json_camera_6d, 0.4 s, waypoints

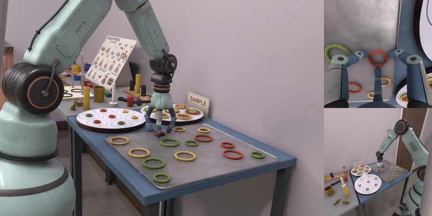R -10 83 1211, -6 96 27, 7 -26 96, 56, tips 0 -36 146, 31 18 146, -31 18 146. Base. Camera 419, 5 -96 -26
{"arm": {"position": [-0.010, 0.083, 1.211], "rotation": [-0.996, -0.075, 0.056, 0.073, -0.261, 0.962], "gripper": 0.056, "thumb": [0.000, -0.036, 0.146], "index": [0.031, 0.018, 0.146], "middle": [-0.031, 0.018, 0.146]}, "base": [0.000, 0.000, 0.000]}

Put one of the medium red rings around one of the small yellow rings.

{"arm": {"position": [-0.010, 0.086, 1.212], "rotation": [-0.996, -0.074, 0.056, 0.074, -0.262, 0.962], "gripper": 0.049, "thumb": [0.000, -0.031, 0.146], "index": [0.027, 0.016, 0.146], "middle": [-0.027, 0.016, 0.146]}, "base": [0.000, 0.000, 0.000]}
